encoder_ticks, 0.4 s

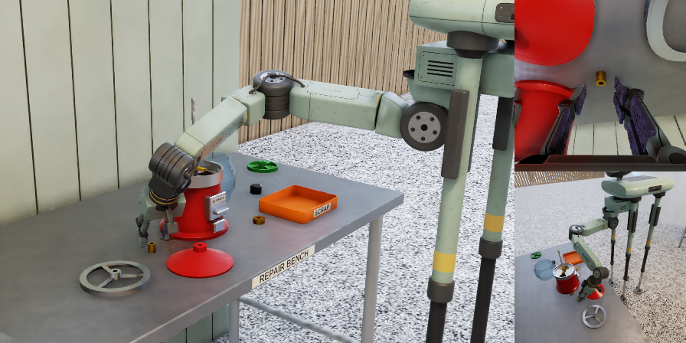R joints -14 97 -105 87 -110 96 -51, 674 404 51, 51 -26 -82, 47 88 1, 42. Torso joints 611. Base. Camera -368 1381 645, 58 -76 -30, -79 -62 2
1891,3146,848,3034,795,3146,1463,42,611,0,0,2048

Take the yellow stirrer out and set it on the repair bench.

1979,3232,938,3184,847,3194,1421,42,610,0,0,2048
